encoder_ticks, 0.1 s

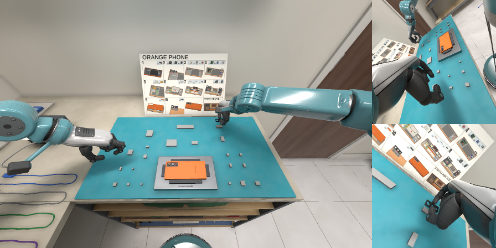R joints 101 41 -102 103 54 -60 76, 584 -156 59, 0 9 -100, 100 1 0, 3, tips 18 33 107, 19 59 108, 6 43 67. L joints 124 82 -120 131 101 -48 -21, 382 246 95, 0 0 -100, -43 90 0, 14, tips 17 -27 106, 18 -67 108, 6 -43 74. Torso joints 261. Base. Head 0 46. Camera 167 0 467, 70 0 -72, 0 -100 0
3193,2512,887,3215,2657,1363,2909,3,18,33,107,19,59,108,6,43,67,3457,2980,682,3544,3198,1501,1807,14,17,-27,106,18,-67,108,6,-43,74,261,0,0,2048,2048,2570

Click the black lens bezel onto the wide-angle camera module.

3218,2484,884,3299,2642,1291,3005,0,17,35,105,19,56,107,6,43,67,3458,2980,683,3545,3199,1499,1808,14,17,-27,106,18,-67,108,6,-43,75,260,0,0,2048,2048,2569
